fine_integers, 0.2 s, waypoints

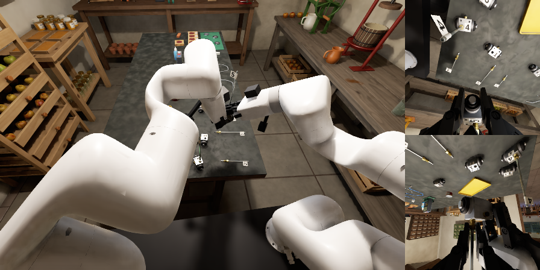R 413 -170 249, 49 65 -58, -79 61 1, 10. L 398 -117 213, 8 -23 -97, 94 34 0, 26. Camera -26 -10 661, 63 -8 -77, -13 -99 0
41314,-17007,24885,-9811,20127,5227,1046,39832,-11736,21339,16817,24005,-2086,2622

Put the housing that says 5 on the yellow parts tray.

41478,-16860,24983,-11602,19598,5989,2546,39908,-11690,21336,16790,24033,-2086,0
